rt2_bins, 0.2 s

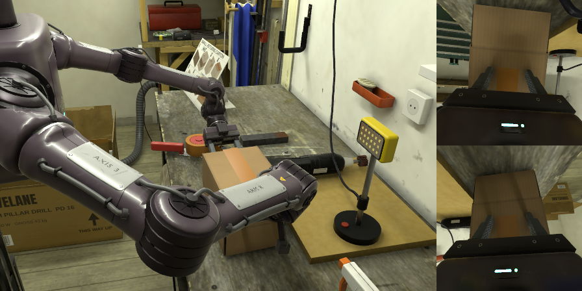R 553 -127 154, 6 71 -70, -100 8 1, 71. L 582 149 154, -6 -91 -42, 100 -7 0, 71. Base. Camera 191 -799 765, 31 82 -48, 94 -34 1

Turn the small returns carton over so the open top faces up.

0 124 135 145 130 105 128 92 123 135 144 126 106 129 93 128 128 128
